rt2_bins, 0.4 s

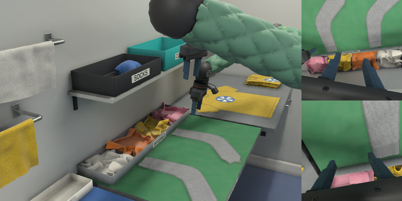R 716 -245 94, 13 0 -99, -1 100 0, 69. L 636 45 359, 10 -5 -99, 36 93 -1, 46. Base. Camera 206 1148 684, 46 -82 -34, -88 -48 -1

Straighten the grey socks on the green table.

0 133 148 123 127 123 131 119 96 117 70 123 124 102 148 128 128 128
